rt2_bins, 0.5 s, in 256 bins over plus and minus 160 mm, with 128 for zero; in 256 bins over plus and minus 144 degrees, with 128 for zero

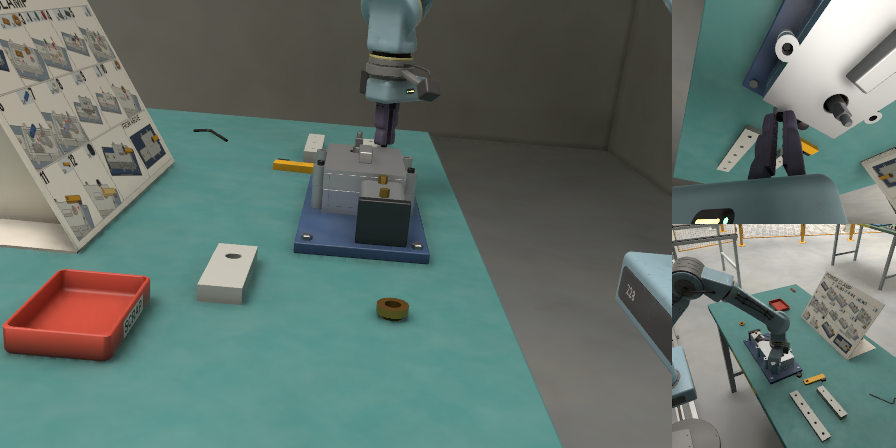R 526 -225 90, 0 0 -100, 67 74 0, 7. Base. Camera 571 902 317, 1 -95 -31, -100 -4 8

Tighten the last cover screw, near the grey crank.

0 129 125 128 128 128 72 255 128 128 128
